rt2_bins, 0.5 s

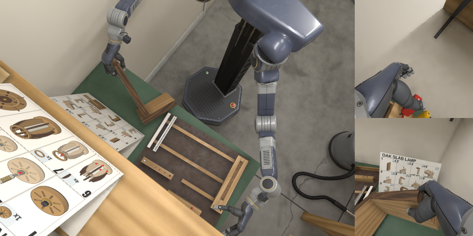R 588 -158 1122, -2 42 -91, 100 5 0, 21, tips 17 27 124, 19 64 125, 4 63 124, -12 62 121, -28 60 109. L 609 605 1176, 83 -50 -26, -52 -85 -4, 83, tips 15 2 124, 21 -96 125, 4 -96 125, -13 -96 121, -28 -97 106. Base. Camera 632 376 2103, -14 -20 -97, -82 57 0

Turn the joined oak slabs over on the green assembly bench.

0 128 130 131 128 128 128 238 127 128 128 128 125 127 128 128 128 128 128 128 128 128 128 128 128 128 128 128 128 32 128 128 128 128 128 128 128 128 128 128 128 128 128 128 128 128 128 128
